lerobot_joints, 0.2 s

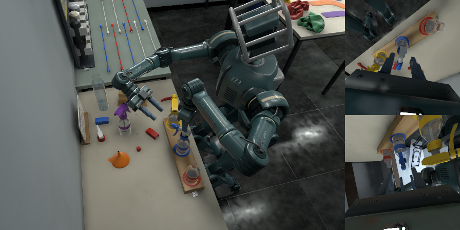R joints 80 9 -66 55 -48 98 -80, 461 52 208, -62 63 -47, -72 -70 0, 47. L joints 115 46 -88 118 -65 99 26, 356 162 234, 0 0 -100, 74 68 0, 42. Torso joints 275. Base. Camera 625 754 1087, -20 -60 -78, -96 27 4
{"right_j1.pos": 80.5, "right_j2.pos": 9.1, "right_j3.pos": -65.5, "right_j4.pos": 55.1, "right_j5.pos": -48.5, "right_j6.pos": 98.5, "right_j7.pos": -79.8, "right_grip.pos": 43, "left_j1.pos": 114.9, "left_j2.pos": 46.3, "left_j3.pos": -88.3, "left_j4.pos": 117.9, "left_j5.pos": -65.3, "left_j6.pos": 99.2, "left_j7.pos": 26.4, "left_grip.pos": 38, "t1.pos": 275.2, "forward.pos": 0.0, "left.pos": 0.0, "turn_left.pos": 0.0}

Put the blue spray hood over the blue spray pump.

{"right_j1.pos": 89.1, "right_j2.pos": 8.7, "right_j3.pos": -67.1, "right_j4.pos": 49.0, "right_j5.pos": -56.5, "right_j6.pos": 104.5, "right_j7.pos": -92.1, "right_grip.pos": 43, "left_j1.pos": 115.1, "left_j2.pos": 46.2, "left_j3.pos": -88.0, "left_j4.pos": 117.5, "left_j5.pos": -65.0, "left_j6.pos": 99.6, "left_j7.pos": 26.3, "left_grip.pos": 38, "t1.pos": 275.2, "forward.pos": 0.0, "left.pos": 0.0, "turn_left.pos": 0.0}
